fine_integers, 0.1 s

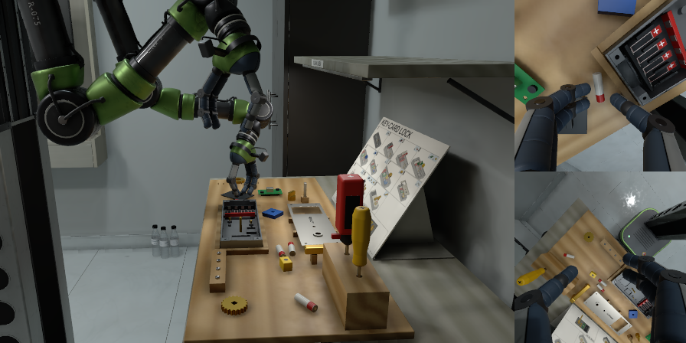R 430 -289 341, -14 -16 -98, -79 62 1, 60, tips 0 -39 146, 12 38 146, -12 38 146. L 461 177 60, -4 -4 -100, -68 -73 6, 26, tips 0 22 145, 12 -21 146, -12 -21 147. Base. Camera 438 -1057 465, 5 96 -27, 100 -6 0
42998,-28887,34111,12910,-26453,1215,5963,0,-3906,14553,1151,3780,14644,-1152,3753,14637,46057,17695,5952,28749,-11300,-290,2560,0,2182,14512,1151,-2089,14605,-1152,-2087,14658,0,0,0

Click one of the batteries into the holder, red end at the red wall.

43100,-28884,34084,12907,-26447,1207,5968,0,-3912,14493,1152,3838,14639,-1151,3790,14641,46171,17593,4683,28747,-11306,-292,2616,0,2210,14519,1152,-2126,14615,-1151,-2093,14622,8,-3,-2
